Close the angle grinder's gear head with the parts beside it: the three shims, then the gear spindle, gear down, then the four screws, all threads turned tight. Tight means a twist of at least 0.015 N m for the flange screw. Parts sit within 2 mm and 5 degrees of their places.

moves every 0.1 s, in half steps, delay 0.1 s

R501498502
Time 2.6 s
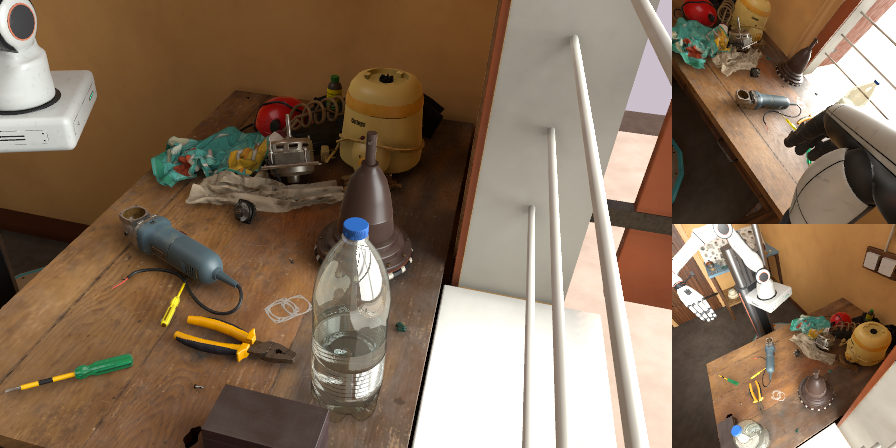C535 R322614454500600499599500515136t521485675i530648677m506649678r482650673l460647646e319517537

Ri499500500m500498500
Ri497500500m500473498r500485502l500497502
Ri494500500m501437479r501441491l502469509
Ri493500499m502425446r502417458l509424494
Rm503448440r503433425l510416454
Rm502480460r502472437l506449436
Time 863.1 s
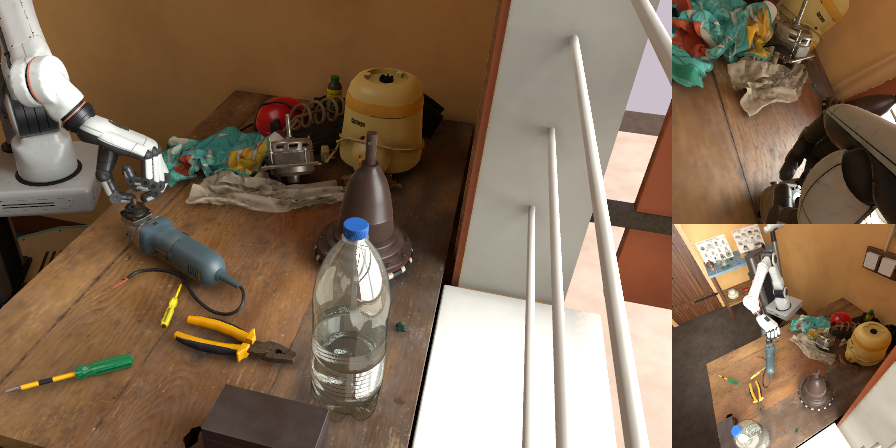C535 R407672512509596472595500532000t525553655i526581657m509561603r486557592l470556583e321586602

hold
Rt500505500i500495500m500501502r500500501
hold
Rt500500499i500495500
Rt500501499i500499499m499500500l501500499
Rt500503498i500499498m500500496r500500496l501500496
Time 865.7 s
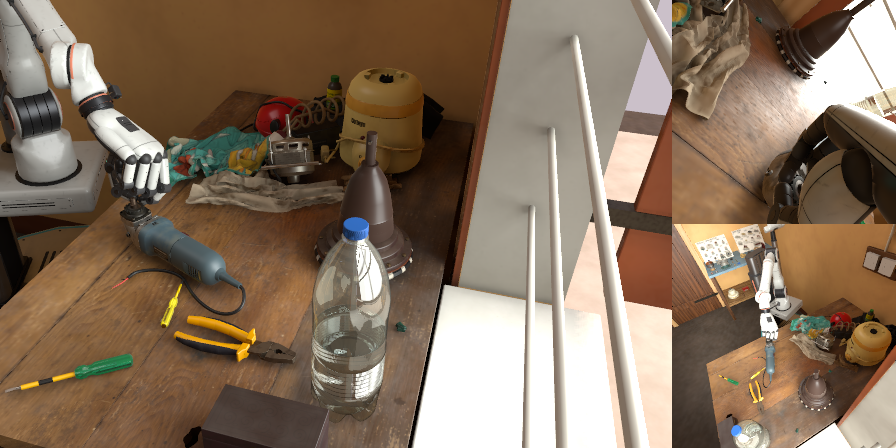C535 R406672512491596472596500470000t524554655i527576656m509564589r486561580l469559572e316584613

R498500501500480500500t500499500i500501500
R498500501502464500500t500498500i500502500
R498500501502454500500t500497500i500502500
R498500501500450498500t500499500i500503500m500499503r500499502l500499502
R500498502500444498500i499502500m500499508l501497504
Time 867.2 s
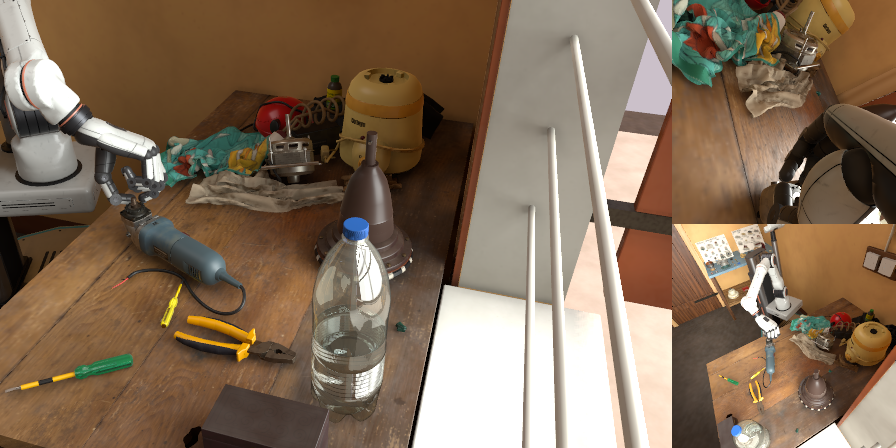C535 R407672512512596473592500539000t525556655i527577657m509561605r486557593l470555584e322587599

R501500502500550502500t500502498i500498498m500500499r500500499l500501499
R501498502498558500500t501504497i501496497m500500495r500500496l500501497
R501498502496556499500t501505498i501495498l501501496
R501498502496550499500m500500495r500500496l501501496
R501496502498544500500t501505498m500500495r500500496l501501496
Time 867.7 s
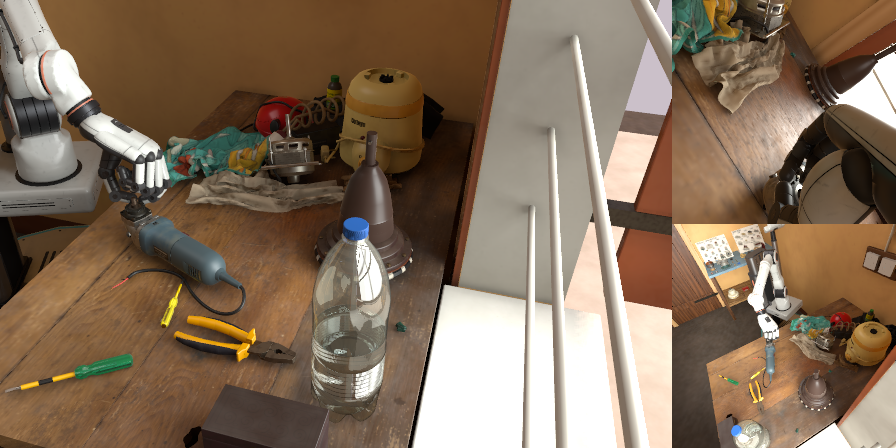C535 R406672512498596472600500493000t524556654i527577656m509562601r486557589l470556581e318585610

R502496500498540500500i501495497r500501496
R502498500496526499500m500500496r500501496l500501497
Rm500500496r499501496l500501497
R500496500498502501500
Rm500501496r499501497l500501497
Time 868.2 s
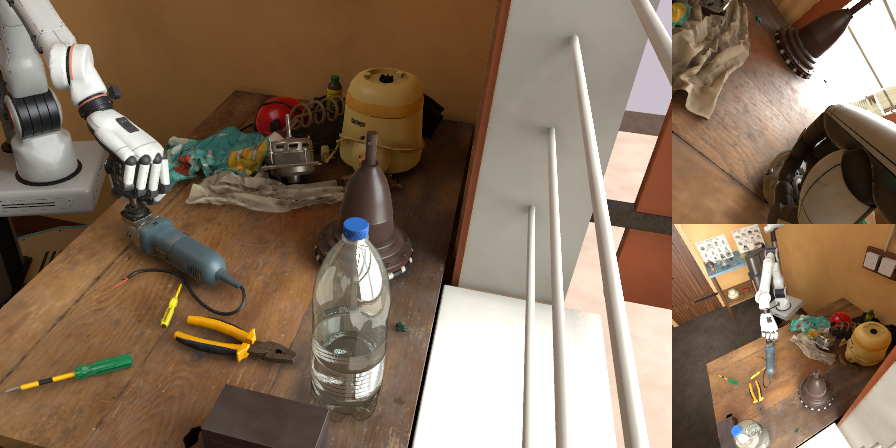C535 R406672512491596473595500470000t524555654i527577657m509562594r486558583l470558575e316584612

hold
R500498502m500501497r500502498l500501498
hold
Rt500503499i500497499m500501500
R500498502500498500500t500501500i500499500m500500501r500499501l500500501
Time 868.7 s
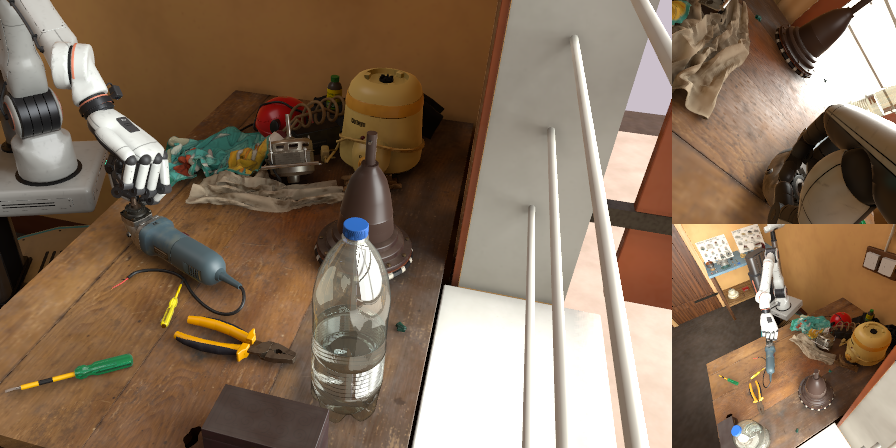C535 R406672512491596472595500469000t524555655i527577657m509563589r486560580l469559572e316584613

R500498502500488500500t500499500i500501500
R500500502500472500500t500498500i500502500
R498500501500460500500
R498500501502452499500i500502500m500499506r500499503l500499502
R498500501502448499500m500498510r500499505l501497506
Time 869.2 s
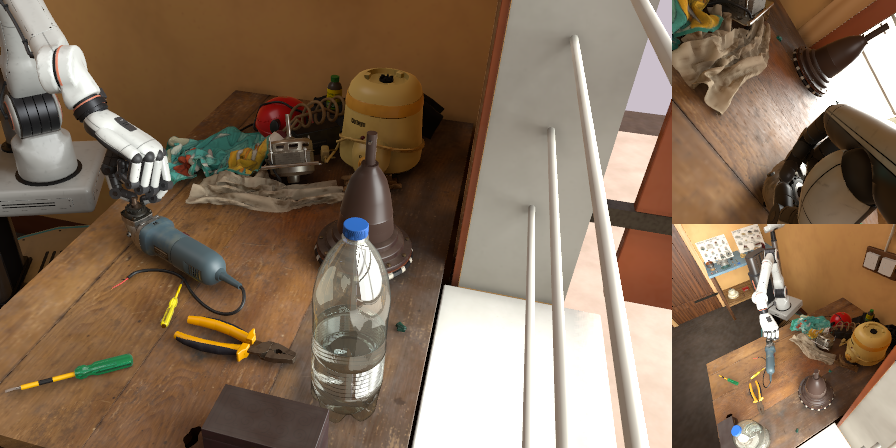C535 R406672512499595470600500498000t524553655i526579657m509562592r486559582l468559574e318585609

R498500500502444499500m500499510l501498504
R498500500502440499500i499501500m500500503r500499503l502497505
R498500500504450501500m499500503r500500503l501498504
R498500500504474501500m499500503r500500503
Rr500500503l501500503
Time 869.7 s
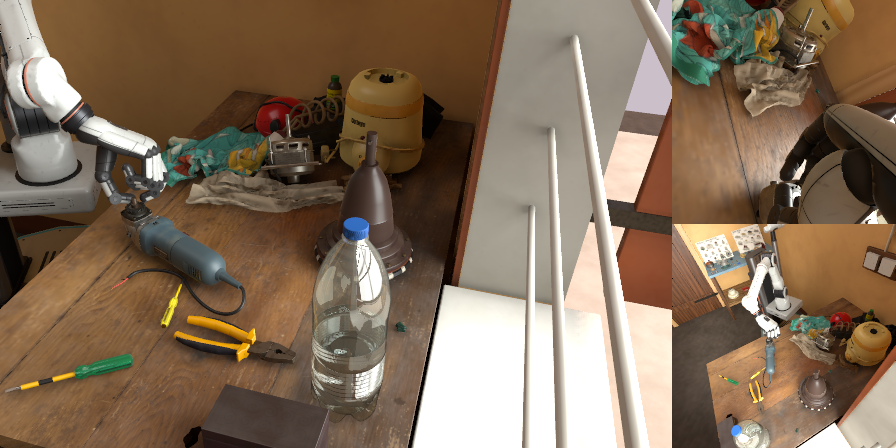C535 R407671512512595473591500541000t524553655i526581657m509561602r486558589l470555582e322587599

Rm500501503r500500503l501500502
Rr500500503l500501502
Rr500500503
R500500502
Rt500502500i500497500
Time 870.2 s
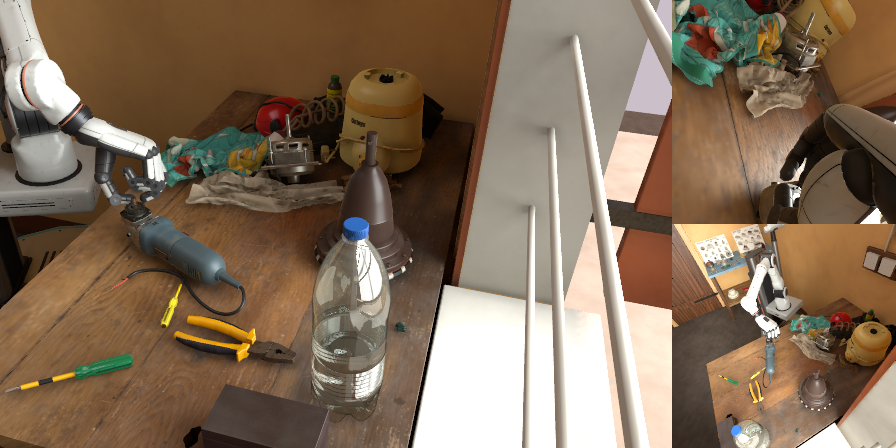C535 R407672512512596474591500541000t524553655i526581657m509562605r486558593l470556584e322587598

R500500502500502500500t500505500i501495500
R500500502500506500500i501494500
R500498502498526500500t500500499i500499499
R502498500498548500500t500501498i500498498m500500499r500500499l501500499
R501498502500556500500t501503498i501497498m500500496r500500496l501501497
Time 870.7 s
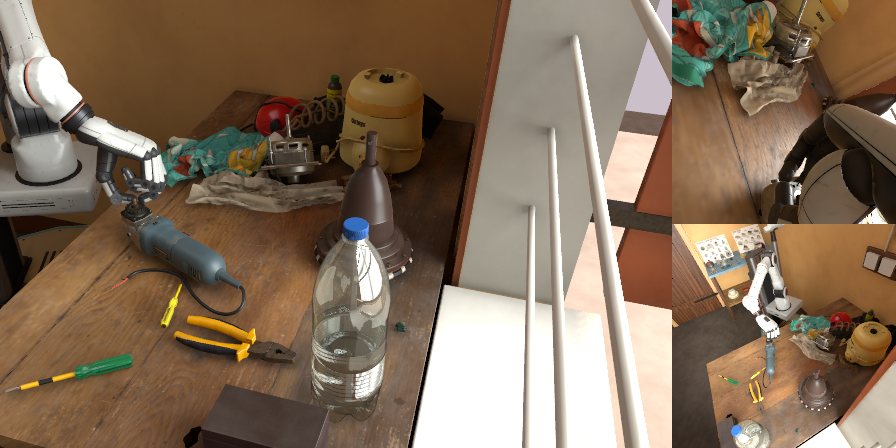C535 R407672512506596472598500522000t524555654i526577656m509562605r486558593l470556584e320586603

R501498502498556500500m500500495l501500496
R501498502498552501500t501504498m500500495r500500496l500500496
R501498502498546501500t501505498i500496498m500500496r500500496l500500497
R500498500496544499500i500495497m500500496r500500496l501501497
R500498500496530499500t501506497m500500496r499501496l501501497
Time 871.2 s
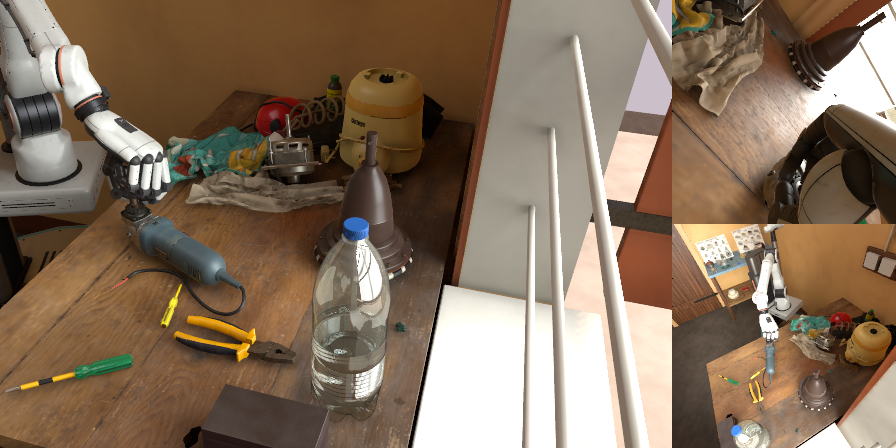C535 R406672512492596473597500474000t524556654i526577657m509562597r486557587l470556578e317584612

R501498502498512500500m500500496r499501496l501501497
Rm500500496r500501496l500501497
Rt501505498i501496498m500500496r500501496l500501497
Rt501503499i501497499m500501498r500501498
Rt500501499i500499499r499500500l501500500
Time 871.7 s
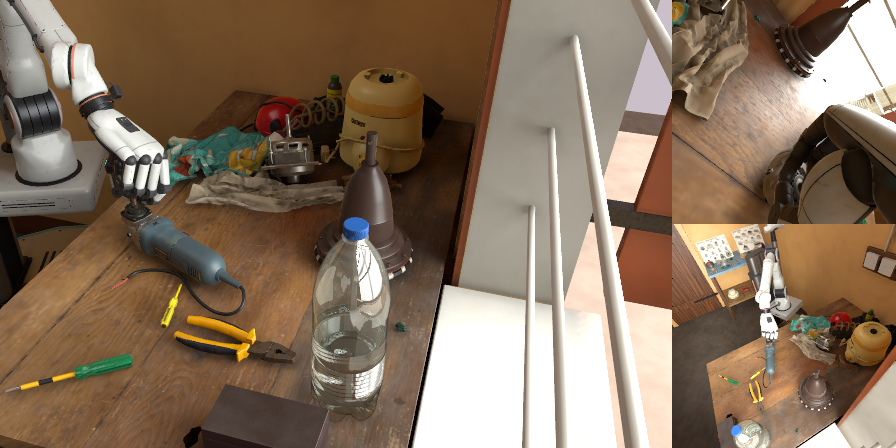C535 R406672512491596473595500469000t524556655i526577657m509562591r486559581l469558574e316584613

R500498500500496500500t499500500i499500500m500500502r500499502l500499502
R498500501500486500500t500499500i500501500
R498500501500470500500t500498500i500502500r500500501l500500501
R498500501500460500500
R498500501500452500500t500499500m500500503r500500502l501500502
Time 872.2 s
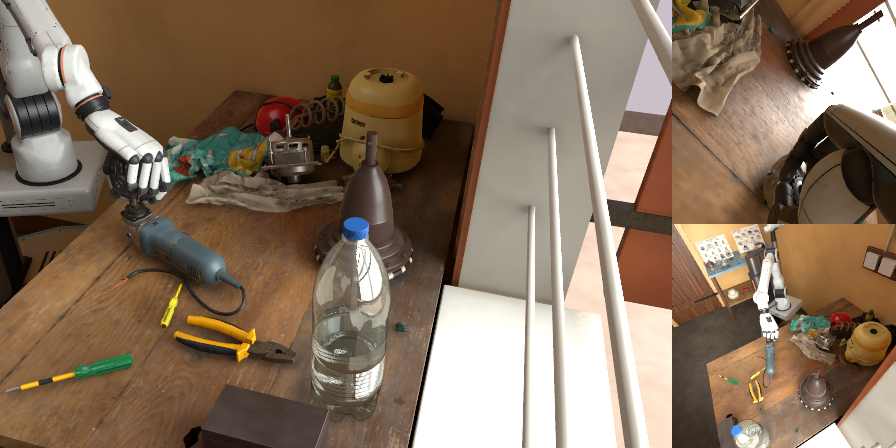C535 R406672512496596471599500488000t524554655i526579657m509562593r486558583l469558575e317584611

R498500501502448499500m500498505r500499503l500500502
R498498500502444499500m500497506l500499502
R498500500502440500500i499501500m500498505r500500503l500499502
R500500500504448501500m500500503r500500503l500500502
R500500500504474499500m500500503r500500503l501500502
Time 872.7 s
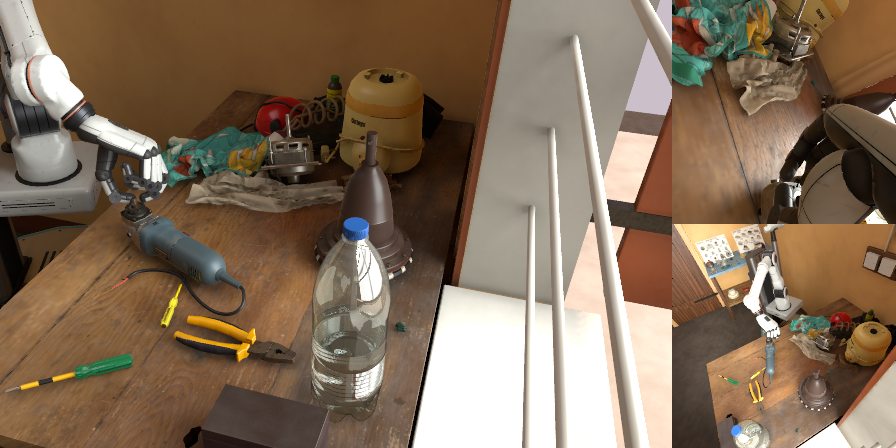C535 R407671512511595472592500539000t524553655i526581657m509559600r486557588l469557579e322587600

Rm500501503r500500503l501500502
R498500501i500499500r500500503l500500502
Rm499501502r500500503l500500502
Rm499501502r500500503l500500502
Rt500502500i500497500m500502503l501499503
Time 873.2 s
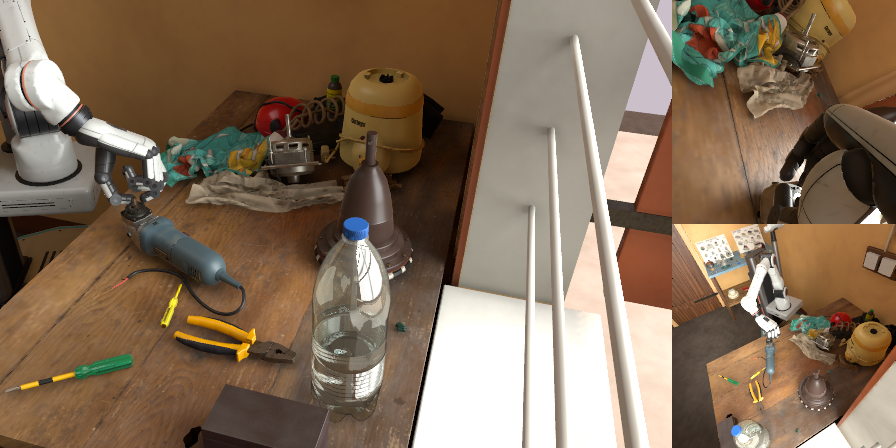C535 R407672512512596474591500541000t524553655i526581657m509560603r486557593l469557582e322587599

Rt500505500i500495500
R500498502500506502500i501494500m500501501
R500498500500526502500t500500499i500498499
R502500500498548500500t501502498i501497498m500500498r500500499l500500499
R501500502498556500500t501505497i501495497m500499495r500500496l501500496
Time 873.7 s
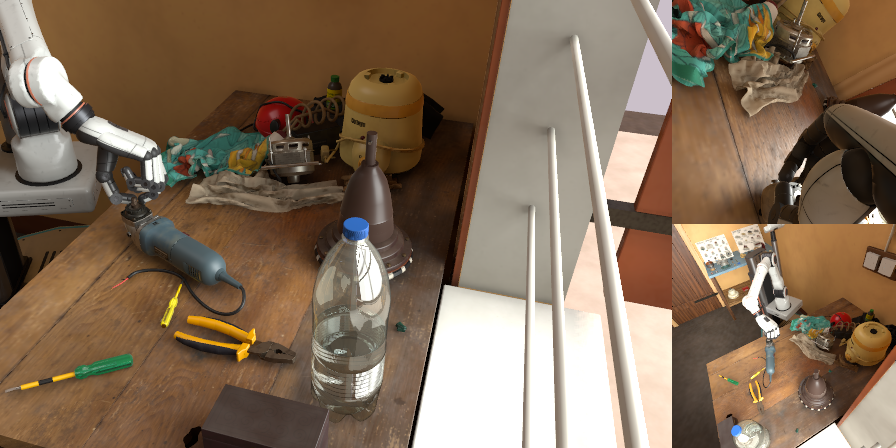C535 R407672512506596472597500523000t524555654i526577657m509562605r486557593l470556584e320586603

R501498502498556500500t501506497i501495497
R500498502498552500500m500500495r500500496l501501496
R500498502498548500500m500500495r500500496l501501496
R500498502496544501500m500500496r500500496
R502498500496532501500m500500496r499501496l500501497
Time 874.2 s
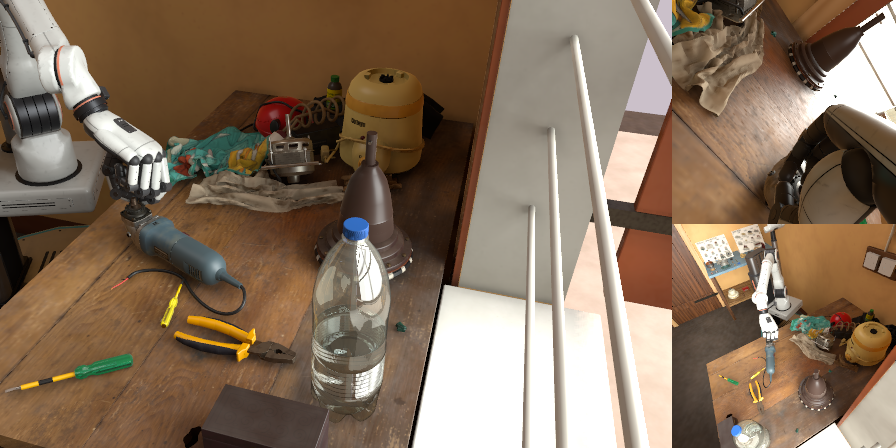C535 R406672512492596473597501474000t524556654i526577657m509561596r487557587l470557578e317584612

R502498500496514499500i501494497m500500496r499501496l500501497
R500496500m500500496r500501496l500501497
Rt502505498i501495498m500501496r500501497l500501497
R500498502500500500500t501504499i500497499m500502498r500502498
Rt501503499i500498499m500502500r499503500l500500501
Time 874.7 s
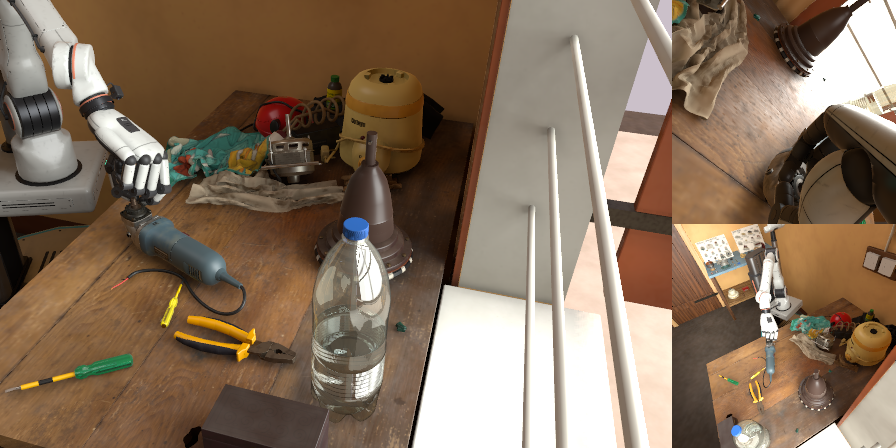C535 R406672512491596473595500468000t524556655i526577657m509562590r486558581l469559573e316584613

Rt501501499i500499499m500500501r500501500l500500501
R500498500500498500500t500500499i501500500m500499501r500498500
R498498500500486500500t500499500i500501500r500498500
R498500501500470500500t500498500i500502500m500499500r500499500
R498500501500460500500
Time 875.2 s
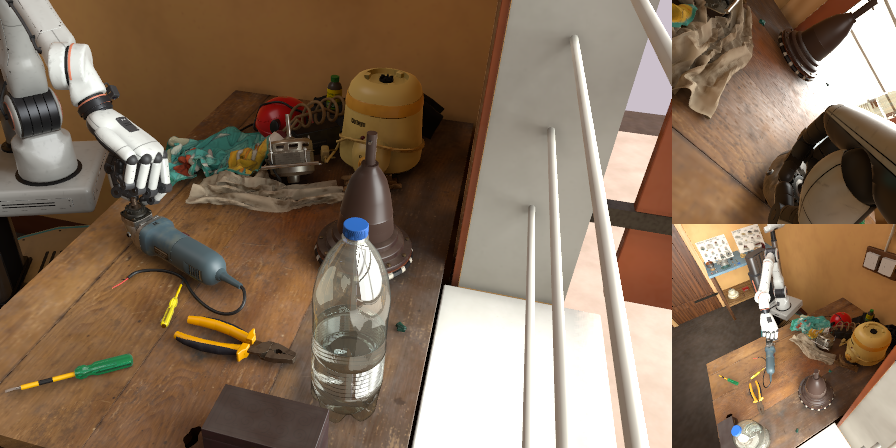C535 R406672512494596471598500479000t524555654i526578657m509562592r486558582l469559574e317584612

R498500501502454500500i500502499m500499504r500499503l500499502
R498500501502448499500m500500509l500500504
R498500500502442499500i499501500m500500509r500499508l501498507
R498500500502438499500m499501508l501499504
R498500500502446499500m499500503r500499504l500500502
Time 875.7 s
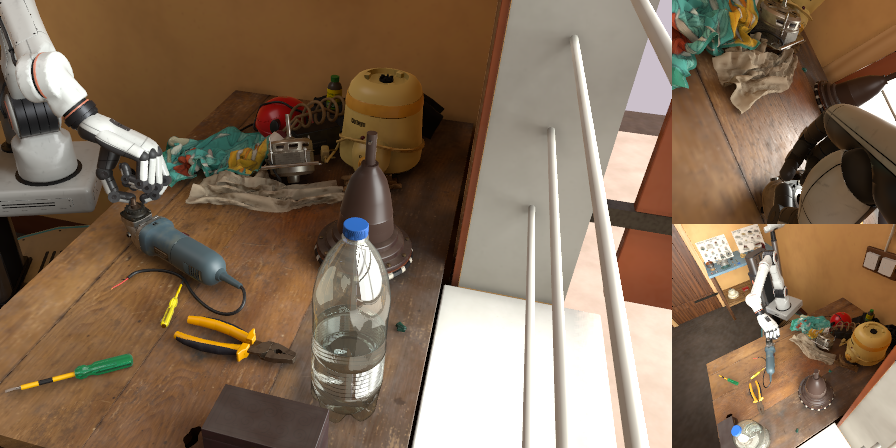C535 R407672512509595471595500530000t524553654i526580657m509561602r486556589l469557581e321586602

R500500500502470500500m500500503r500500503l500500502
R500500502504492501500
R500500502m500501502r500501502
Rr500501502l501499502
hold
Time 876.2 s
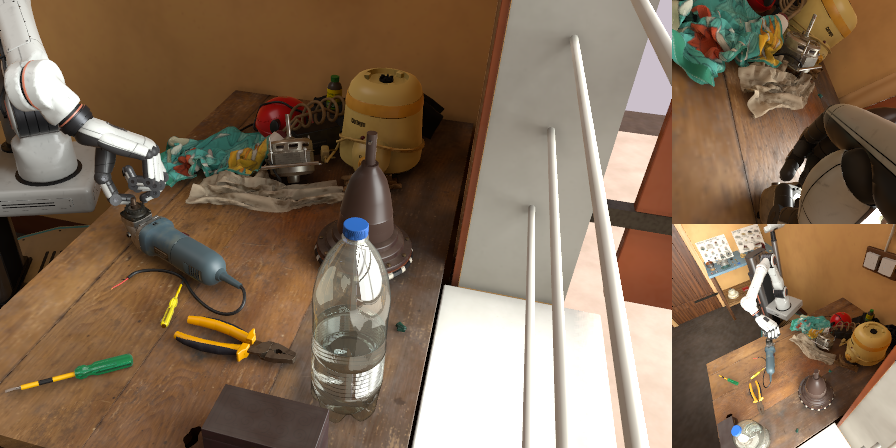C535 R407672512512596474591500542000t524553654i526581657m509562605r486557593l469556583e322587598

Rt500501500i500498500l501499502
Rt501505500i501495500
R500498502500504500500i501495500
R500498502500524500500t500499500i500498499
R501500502498546500500t500501498i500498498r500500499l500500499
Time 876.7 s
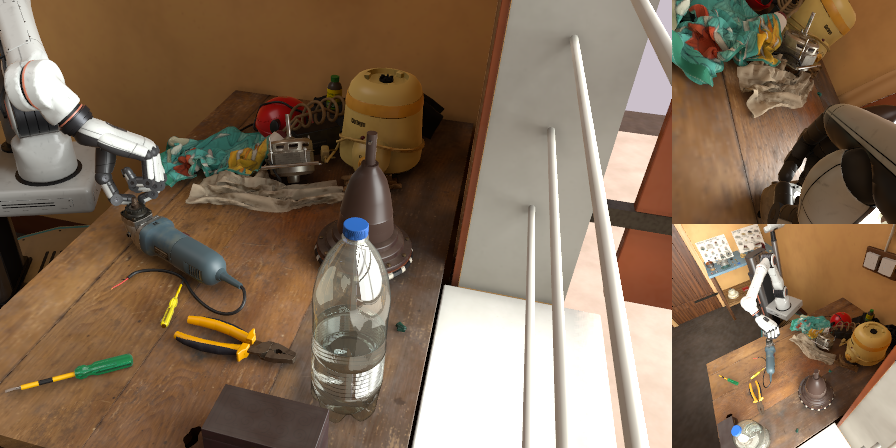C535 R407672512510596473594500535000t524555655i526577657m509562605r486557594l470555585e322587600

R501498502498556501500t501503497i501497497m500500496r500500496l500500497
R501496502498558500500l501500496
R501496502498554500500t501505498i501496498m500500495r500500496l501501496
R500496502496550499500i500495498m500500495r500500496l501501496
R500496502496544499500r499500496l501501496
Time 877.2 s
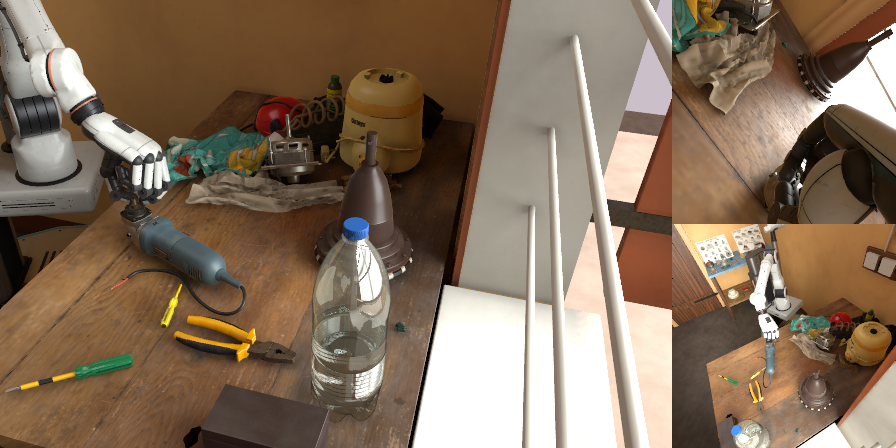C535 R406672512495596473599501484000t525556654i527577656m509562599r486557588l470556579e317585610

R501496502496526499500m500500496r499501496l500501497
Rm500500496r500501496l500501497
Rm500500496r500501496l500501497
R498496500m500500496r500501496l500501497
Rt501504498i501496498r500501498
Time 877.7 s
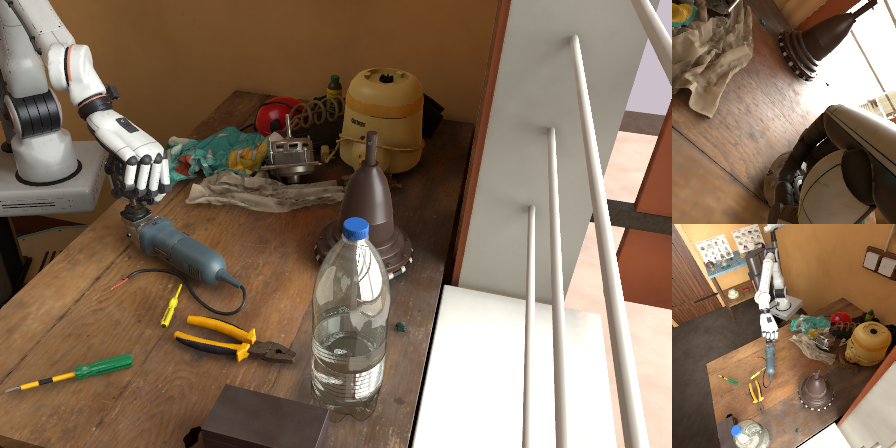C535 R406672512492596472596500473000t524555654i526577657m509562592r486558582l470558574e317584612

Rt500502499i500499499m500500501r500500501l500500501
R500496500500496500500t500499500i500501500m500500503r500499502
R498498501500480500500
R498498501500464500500t500498500i500502500m500500501r500500501
R498500501502456500500t500499500i500502500m500500503r500500503l500499502
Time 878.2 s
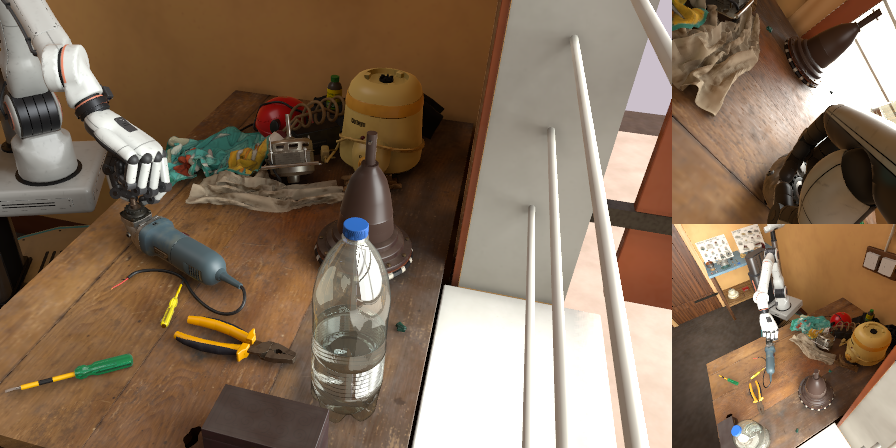C535 R406672512496595471599500487000t524554655i526578657m509562594r486557583l469558575e317584611

R500500502502448500500r500498504l501498505
R500500502502442499500m500500503r500499503l501498505
R498502501502438499500m500500503r500500503l501499506
R498502500502444499500m500500503r500500503l501499503
R498500500504468501500m499500503r500500503l500500503
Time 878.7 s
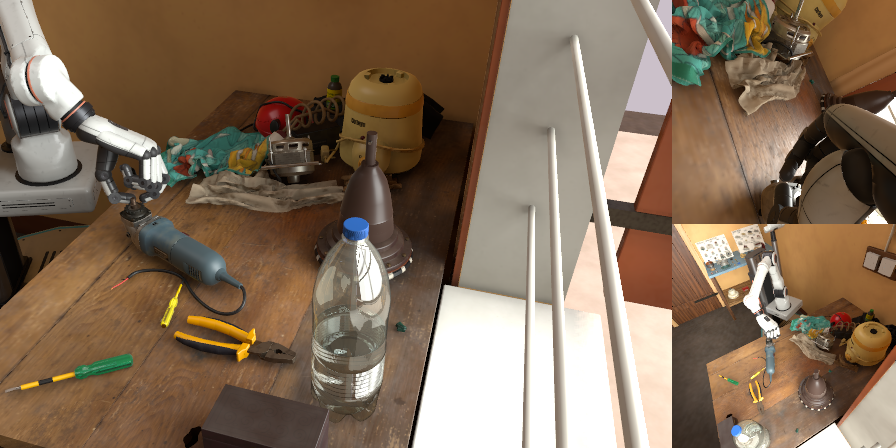C535 R407671512512595472592500539000t524553655i526580657m509562599r487556589l470555582e322587600

Rm499500503r500500503l500500502
Rm500500503
Rm500500503r499501502
R500500502500500500500m500500503r499501502
Rm500500503
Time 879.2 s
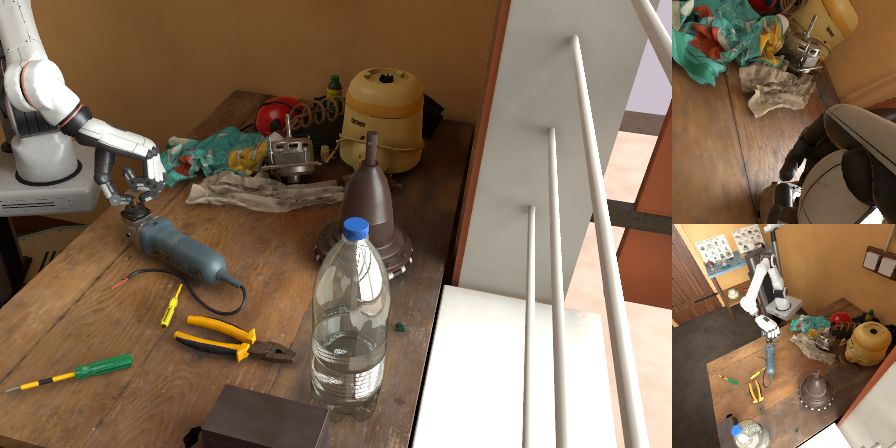C535 R407672512512596474590500543000t524554655i526580657m509561603r486557593l470555584e322587598

hold
Rt500505500i500495500
R500498502500502500500
R501498502500518500500t500505500i500495500
R501498502500540500500t500501498i500499498
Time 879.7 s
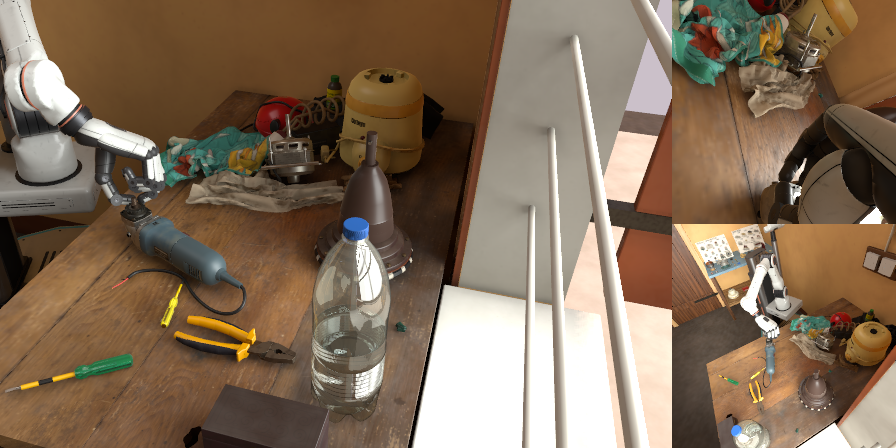C535 R407672512511596473593500537000t524556656i526577658m509561605r486557593l470556584e322587599

R502500500498554500500t501503497i501497497m500501497r500500497l500500497
R502498500498558500500m500500495r500500496l501500496
R501496502498554500500t501504498r500500496l501501496
R501498502498550501500t500505498i500496498m500500495r500500496l501501496
R500496502496544501500i501495498m500500496r500501496
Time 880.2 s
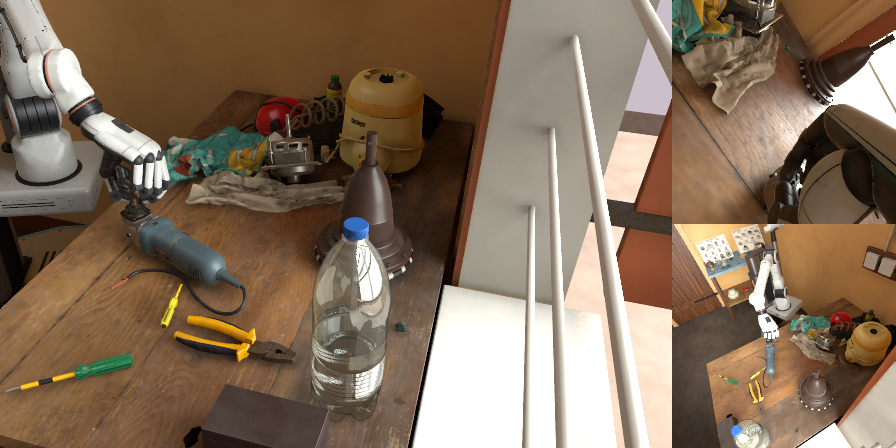C535 R406672512496596473599501488000t524556654i526577656m509562599r486557588l470556579e318585610

R500496500496526499500t501506498m500500496r500501496l501501497
Rt501506497i501494497m500500496r500501496l500501497
Rm500500496r500501496l500501497
Rt500504498i500496498m500500496r500501496l500501497
R501498502t500502499i500498499m500500498r500501499
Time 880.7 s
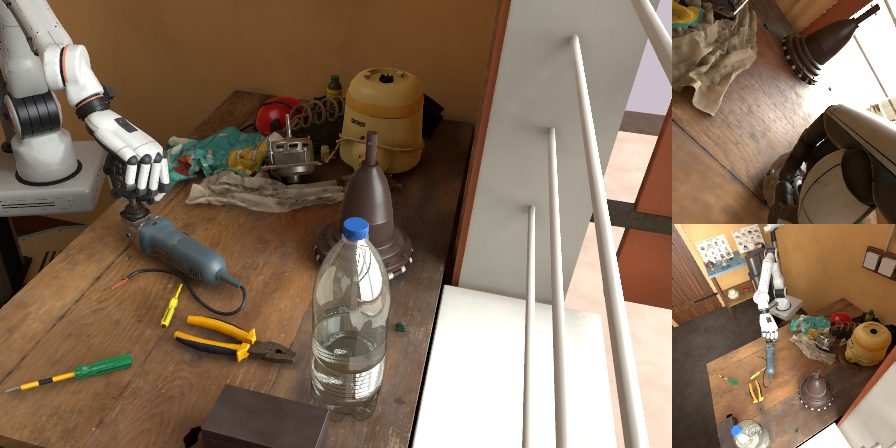C535 R406672512493596472597500477000t524556655i526577657m509562592r486558582l469558574e317584612

R501498502500498500500t500501500i500499500m500500501r500500501l500500501
R500498502500492500500t500499500i500501500m500500503r500499502
R498498501500476500500t500499500i500502500
R498500501500460500500t500498500i500503500
R498500501500450500500t500498500m500500503r500500503l500500502
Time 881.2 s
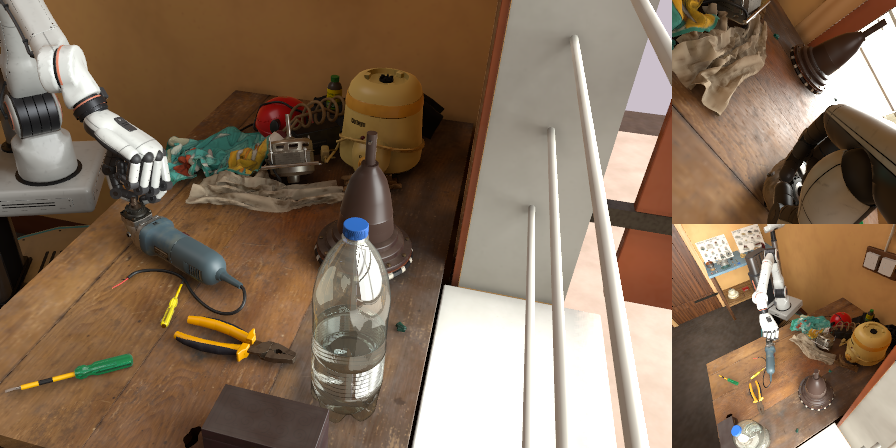C535 R406672512498596470600500494000t524554655i526579657m509562594r486558583l469558575e317585610

R498500500502444499500m500501505r500499503l501498505
R498500500502442499500m499501505l500499504
R498500500502442500500m499501505r500500503l500500504
R498500500502458500500r500500503l500500502
Rm500500503r500500503l501500502
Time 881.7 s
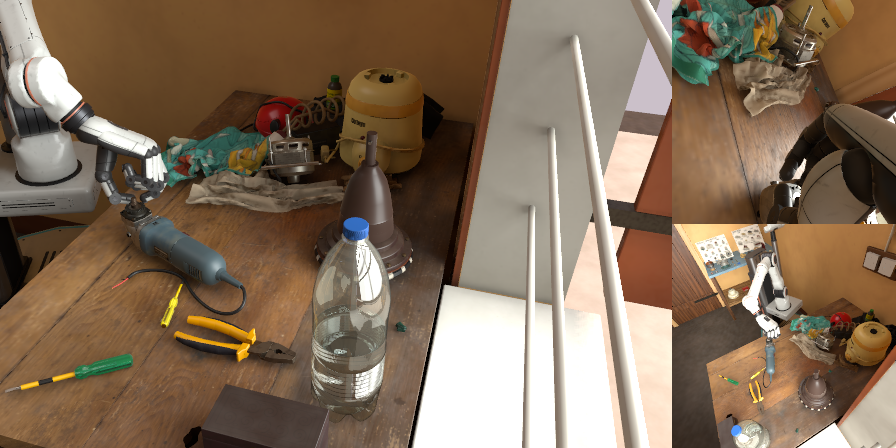C535 R407672512513595472591500542000t524553655i526580657m509563602r486557589l469557581e322587599

R498500501504498501500m500500503r500500503l501500502
R500500502r500500503l500500502
Rm500500502r499500503l500499502
hold
Rt500501500i500498500l501499501
Rt500505500i500495500m500500501
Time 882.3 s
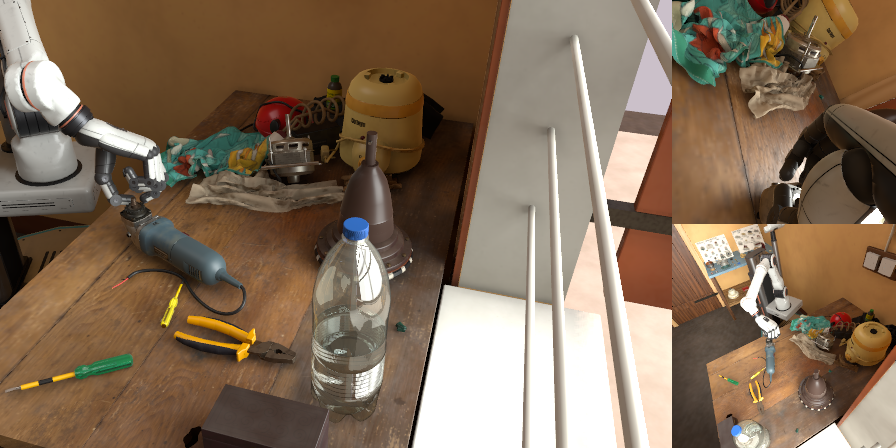C535 R407672512513596474590500543000t524553655i526580657m509562605r486557593l469556584e323588598

R500498502500504500500i500495500r500501501
R500498502500520500500t500500499i500499499
R501500502498542500500t500502498i500498498m500500499r500501499l500500499
R502498500498554501500m500500496r500500496l500500496
R501496502498558500500t501504498i501497498m500499495r500500496l501500496
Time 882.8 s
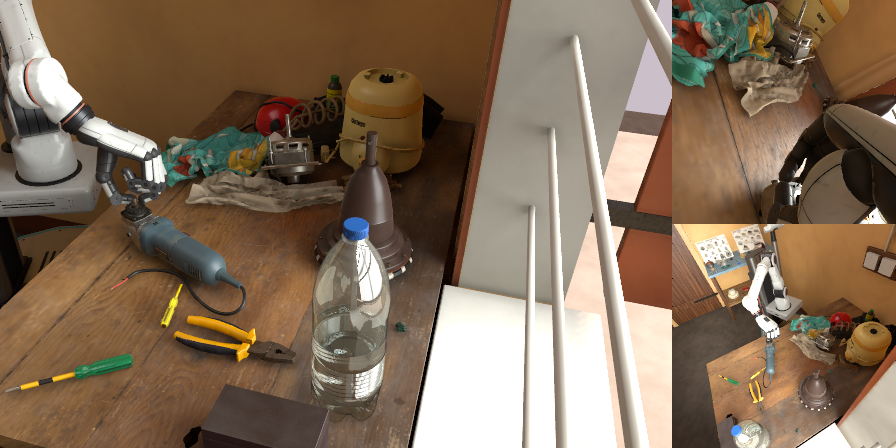C535 R407672512506596472597500522000t524555654i526577656m509562605r486557593l470556584e320586604

R500498502498556500500i501496498m500500495r500500496l501501496
R500498502498550500500t501505498m500500495r500500496l501501496
R502498500496542499500i501494498m500500496r500501496
R500498500496524499500t501505498m500500496r500501496l501501497
R500498502i501495497m500500496r500501496l500501497
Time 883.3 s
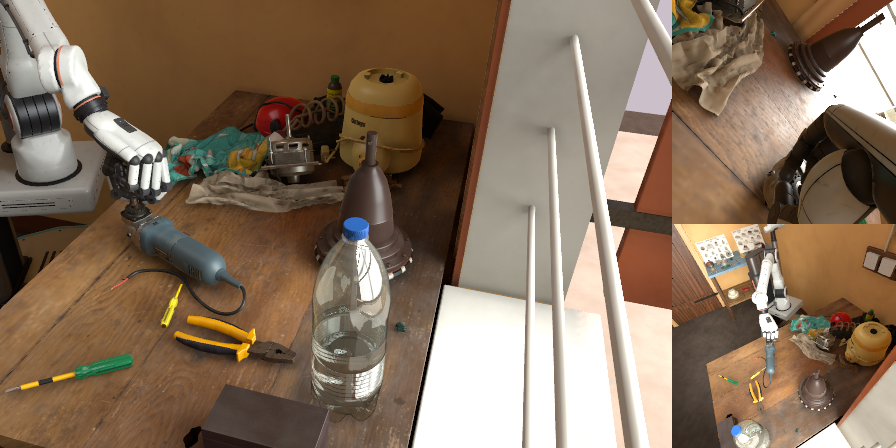C535 R406672512494596473597500477000t525555655i527577657m509562597r486557586l470557578e317584612

Rm500500496r500501496l500501497
Rt500504498i500497498m500500496r500501497l500501497
Rt500502499i500498499m500502498r499502498l500501499
Rm500501500r499501500
Rt500501500i500499500m500500501r500500501l500499501
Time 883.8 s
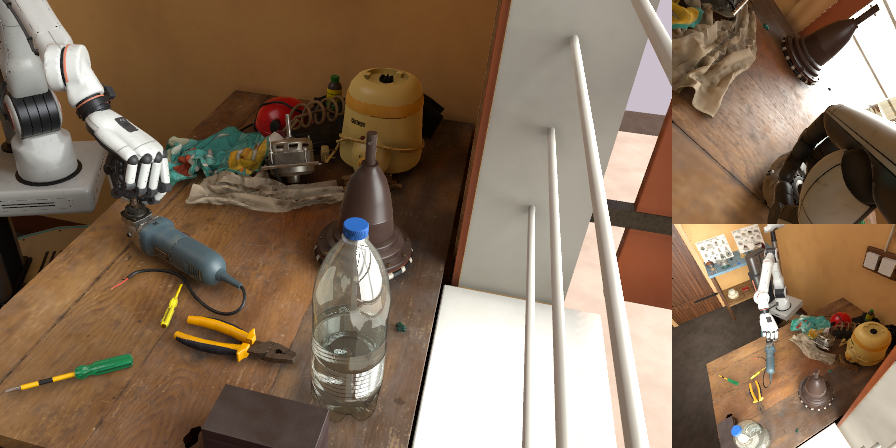C535 R406672512493596472597500476000t524556655i526577657m509563591r486559581l469559574e317584612

R500500502500494500500t500499500i500501500m500499501r501499501
R498500501500476500500t500498500i500502500m500499501
R498500501500460500500
R498498500500450500500i500502500m500500503r500499503l501500502
R498498500502446500500m500500508r499499503
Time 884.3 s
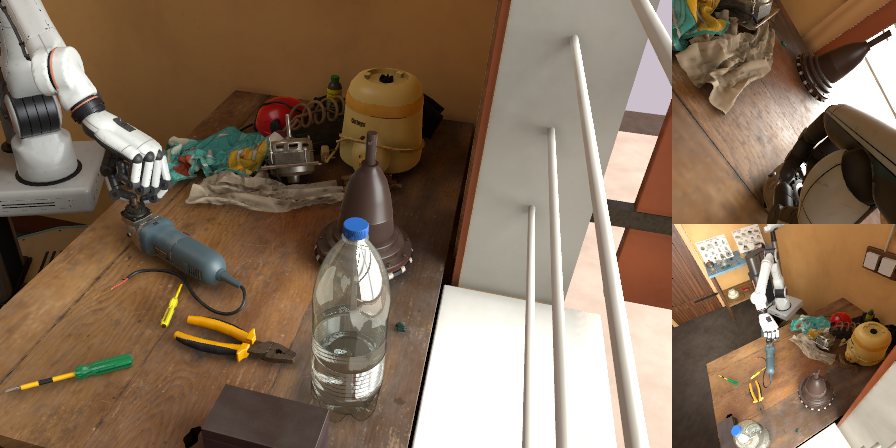C535 R407672512501595470600500503000t524554655i526579657m509562593r487558583l469558575e318585608

R498500500502446499500m500500509r499501506l501497505
R498500500502446499500m500500503r499501506l501497505
R498500500502464500500m500500503l501498504
R498500500502486500500m499500503r500500503l500500503
Rr500500503l500500502
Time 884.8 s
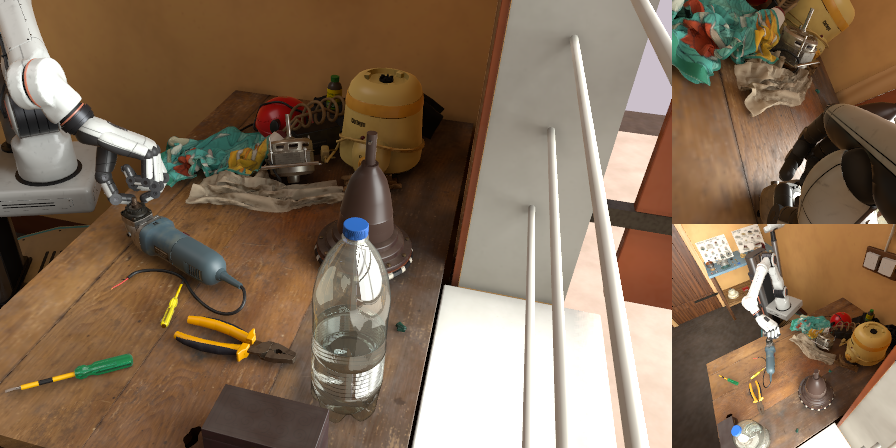C535 R407672512512595472592500539000t524554655i526580657m509561602r486558591l470555582e322587600

R500498502502500500500m500500503r500499502l500500502
Rr500499502l500501502
Rt500502500i500498500
R500500500500502500500t500505500i500495500
R500500500500504500500i500495500l501500500
